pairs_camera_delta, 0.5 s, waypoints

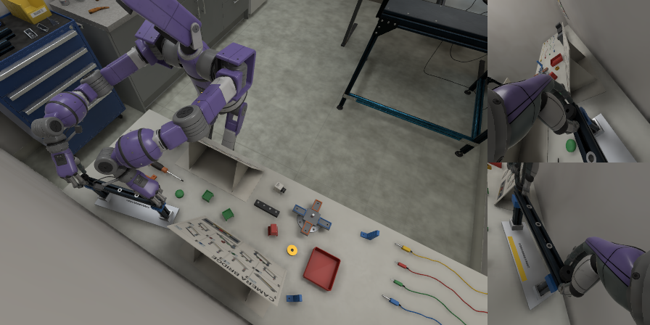R -638 59 959, -1 51 86, 31 82 -48, 39, tips 15 20 124, 24 74 125, 6 74 125, -10 40 66. L -343 141 911, -1 52 85, -93 -32 18, 39, tips 15 -20 124, 24 -74 125, 6 -74 126, -10 -40 66. Base. Camera 1063, 1 -52 -85

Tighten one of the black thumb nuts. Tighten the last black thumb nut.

R: position x=+0 y=+1 z=-1 rotation rx=-0.2 ry=-9.7 rz=-16.7 grip=-16 thumb thumb_x=+0 thumb_y=+8 thumb_z=+0 index index_x=+0 index_y=-8 index_z=+0 middle middle_x=+0 middle_y=-8 middle_z=+0 ring ring_x=+0 ring_y=+0 ring_z=+0 | L: position x=+0 y=+0 z=+0 rotation rx=+0.3 ry=-9.6 rz=-16.2 grip=-14 thumb thumb_x=+0 thumb_y=-8 thumb_z=+0 index index_x=+0 index_y=+8 index_z=+0 middle middle_x=+1 middle_y=+4 middle_z=-1 ring ring_x=+0 ring_y=+0 ring_z=+0
